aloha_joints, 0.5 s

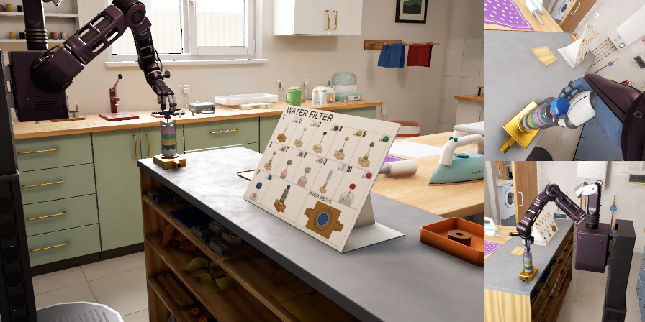R joints 133 5 -140 107 111 -78 152, 454 -97 205, 0 -1 -100, 21 -98 1, 29, tips 12 18 105, 20 59 105, 6 60 105, -9 36 47, -18 35 42. Torso joints 724. Base. Camera -122 -1652 419, 48 84 -24, 87 -50 -1
[2.324, 0.092, -2.442, 1.870, 1.937, -1.361, 2.656, 0.37, 0.012, 0.018, 0.105, 0.020, 0.059, 0.105, 0.006, 0.060, 0.105, -0.009, 0.036, 0.047, -0.018, 0.035, 0.042, 0.724, 0.000, 0.000, 0.000]

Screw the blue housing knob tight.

[2.320, 0.094, -2.441, 1.868, 1.938, -1.362, 2.654, 0.49, 0.011, 0.012, 0.105, 0.020, 0.065, 0.105, 0.006, 0.066, 0.105, -0.009, 0.036, 0.047, -0.018, 0.035, 0.042, 0.724, 0.000, 0.000, 0.000]
